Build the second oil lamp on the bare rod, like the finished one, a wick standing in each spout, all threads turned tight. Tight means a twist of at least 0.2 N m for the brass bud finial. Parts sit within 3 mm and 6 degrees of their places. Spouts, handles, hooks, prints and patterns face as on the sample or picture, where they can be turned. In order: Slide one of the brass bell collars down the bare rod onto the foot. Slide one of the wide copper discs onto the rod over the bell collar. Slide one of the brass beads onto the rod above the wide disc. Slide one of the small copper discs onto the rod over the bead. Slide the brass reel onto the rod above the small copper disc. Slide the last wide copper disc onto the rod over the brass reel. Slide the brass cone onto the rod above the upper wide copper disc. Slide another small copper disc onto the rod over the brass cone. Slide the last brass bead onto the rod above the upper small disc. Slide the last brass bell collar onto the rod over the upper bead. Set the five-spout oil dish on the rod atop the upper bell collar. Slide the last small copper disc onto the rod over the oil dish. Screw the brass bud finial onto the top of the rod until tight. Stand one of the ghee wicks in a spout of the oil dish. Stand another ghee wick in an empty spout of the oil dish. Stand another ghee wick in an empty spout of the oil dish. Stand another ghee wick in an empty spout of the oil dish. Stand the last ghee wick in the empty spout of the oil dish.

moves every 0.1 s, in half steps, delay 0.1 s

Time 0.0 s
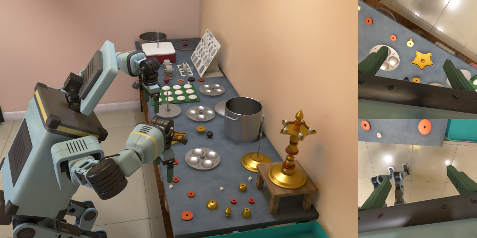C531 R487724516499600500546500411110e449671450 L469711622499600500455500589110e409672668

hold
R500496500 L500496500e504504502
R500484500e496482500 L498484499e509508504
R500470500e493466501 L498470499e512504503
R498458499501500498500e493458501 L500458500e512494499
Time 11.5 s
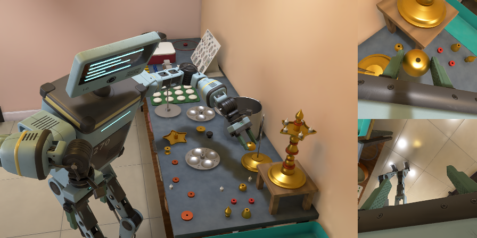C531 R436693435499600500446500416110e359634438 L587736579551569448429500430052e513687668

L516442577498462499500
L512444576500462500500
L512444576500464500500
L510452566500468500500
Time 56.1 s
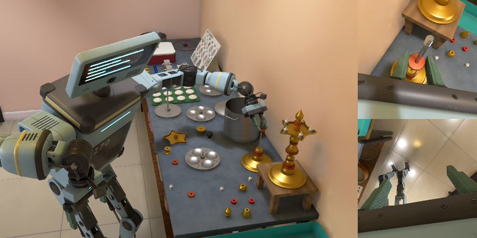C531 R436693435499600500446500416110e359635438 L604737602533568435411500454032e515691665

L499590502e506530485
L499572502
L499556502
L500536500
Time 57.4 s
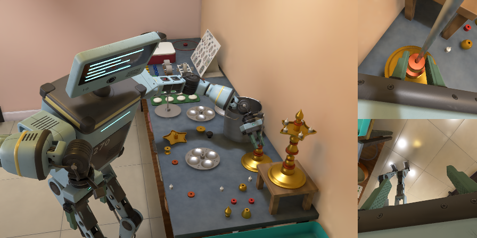C531 R436693435499600500446500416110e359634438 L604758602533568434411500455032e516699662

L500502500500500500516
hold
hold
hold
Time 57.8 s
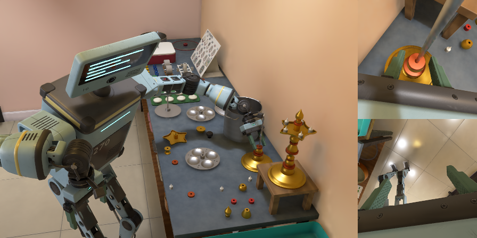C531 R436693435499600500446500416110e359634438 L604758602533568434411500455048e516699662

L500498500
L492490512502500501500
L483476528502500501503
L471458542
L461438548500502500500
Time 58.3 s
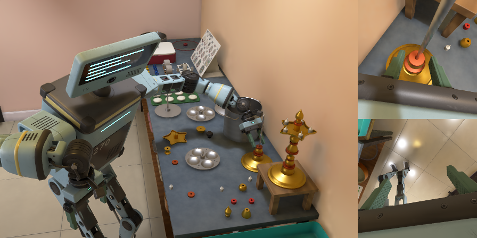C531 R436693435499600500446500416110e359634438 L602755606533568435411500455048e512693667

L445430541500504500500
L430430524500506500500
L419440514500508500500
L409452512499510502500
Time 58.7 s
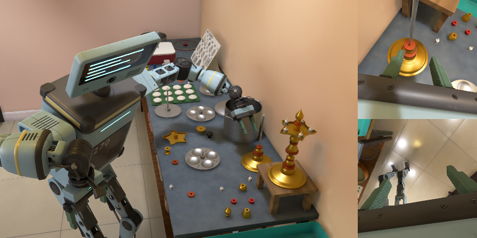C531 R436693435499600500446500416110e359634438 L589740614531568434410501457051e501677678

L403474512499512502500
L398496512500512500500
L397512511500512500500e439460523
L397524511499512502500
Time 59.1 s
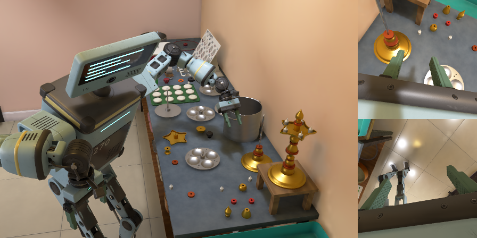C531 R436693435499600500446500416110e359634438 L570735616527569432407500464051e491665682

L398532512499512502500
L402538513500510500500
L403540512500510500500
L403542512499510502500
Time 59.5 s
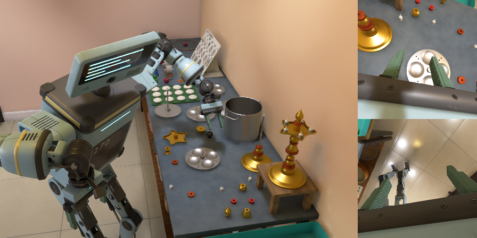C531 R436693435499600500446500416110e359634438 L545743619521568430404501472051e476660687

L403542512499510502500
L403542512500512500500
L401542511500512500500
L401542511501510503500
